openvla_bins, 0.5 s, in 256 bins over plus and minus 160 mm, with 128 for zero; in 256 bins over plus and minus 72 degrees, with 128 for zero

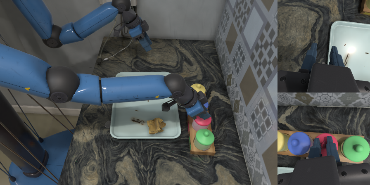R 242 76 791, 62 43 66, 17 74 -65, 16. L 43 -216 990, 50 60 63, -8 75 -65, 32. Base. Camera 752, -1 -66 -75

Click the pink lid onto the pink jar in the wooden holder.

128 131 131 128 128 128 0 128 128 128 128 128 128 86 128 128 128
